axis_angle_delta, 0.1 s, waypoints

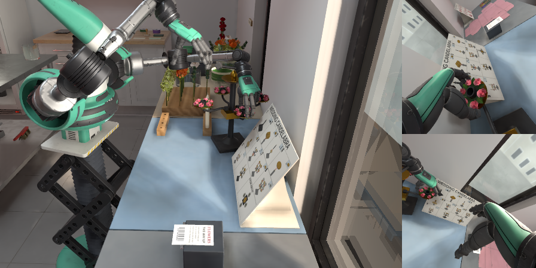R 451 -40 469, -1 0 -100, 100 0 -1, 96, tips 15 -12 123, 21 106 124, 4 106 125, -13 107 122, -28 104 102. L 618 178 229, 3 -1 -100, -45 89 -2, 78, tips 15 -1 124, 24 -96 125, 6 -92 125, -10 -42 59, -22 -40 54. Base. Camera 718 -1024 743, -20 86 -46, 97 23 1

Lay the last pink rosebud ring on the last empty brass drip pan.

right position: 0.0 0.0 0.0; rotation: 0.25 -0.97 -0.07 0.4
left position: 0.0 0.0 -0.1; rotation: -0.04 -0.99 0.13 0.3; gripper: 8.4; thumb: 0.0 0.4 0.0; index: 0.0 -0.3 0.0; middle: 0.0 -0.4 0.0; ring: 0.0 0.1 0.1; little: 0.0 0.0 0.0
base: 0.0 0.0 0.0
